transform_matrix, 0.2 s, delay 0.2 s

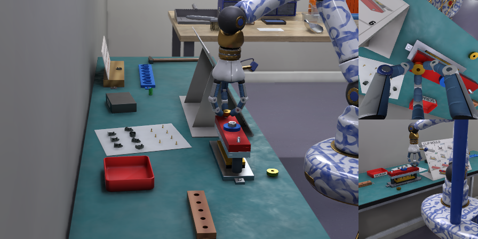R 459 -46 115, 1 0 -100, 14 99 0, 23, tips 0 -19 146, 17 10 145, -17 9 145. Base. Camera 941 1386 623, -22 -92 -34, -97 23 2
matrix: -0.990 0.140 0.008 0.459 0.140 0.990 0.000 -0.046 -0.008 0.001 -1.000 0.115; gripper: 0.023; thumb: 0.000 -0.019 0.146; index: 0.017 0.010 0.145; middle: -0.017 0.009 0.145
base: 0.000 0.000 0.000

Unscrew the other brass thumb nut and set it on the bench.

matrix: -0.817 -0.576 0.003 0.459 -0.576 0.817 -0.003 -0.046 -0.001 -0.004 -1.000 0.115; gripper: 0.008; thumb: 0.000 -0.009 0.141; index: 0.004 0.000 0.138; middle: -0.002 0.005 0.138
